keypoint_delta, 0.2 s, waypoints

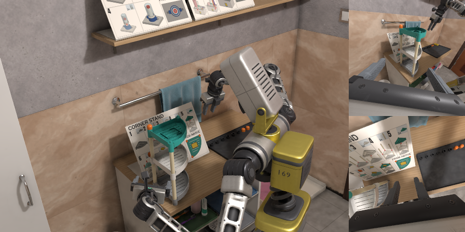R 122 859 1645, -19 94 29, 85 1 53, 38. L -132 877 1123, 5 24 97, 98 17 -10, 110. Base. Camera 1171, -3 47 88, 100 6 0

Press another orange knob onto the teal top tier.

R524529533506499511512499500 L500500500 B500500500
